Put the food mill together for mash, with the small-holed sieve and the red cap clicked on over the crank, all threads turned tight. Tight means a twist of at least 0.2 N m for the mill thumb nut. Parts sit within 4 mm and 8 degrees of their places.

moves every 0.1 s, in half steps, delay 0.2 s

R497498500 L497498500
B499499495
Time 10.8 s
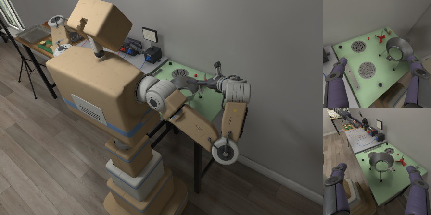C545 R531668456462541583592512537126t500426646i500574647e538677366 L454679550578562512530481406126t500575646i500426647e346634554

B497498482
L499496496 B494495464
R498496494 B491493448
B488492437
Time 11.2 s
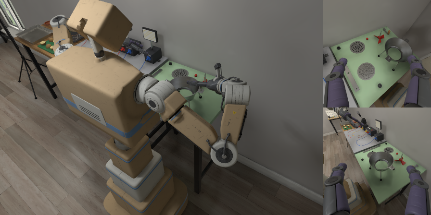C545 R531668453465541584593512534126t500426646i500574647e537677363 L457679549578562510527481406126t500575646i500426647e348634555

R500498494 B487492433
B488492435
B490492442
B492494455
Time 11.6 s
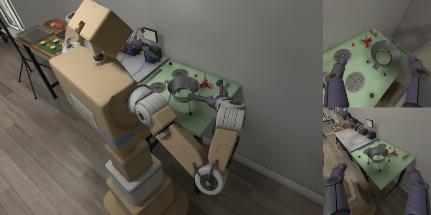C545 R532668427480540589598512516126t500426646i500574647e522677341 L475679535578562496510481402126t500575646i500426647e368634561

B495496472
hold
hold
hold
